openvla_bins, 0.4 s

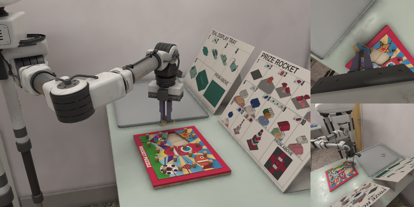R 37 44 1027, 1 91 42, 95 12 -30, 11. Base. Camera 526, -2 -91 -41

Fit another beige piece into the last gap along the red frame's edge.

143 146 100 126 122 126 0 128 128 128
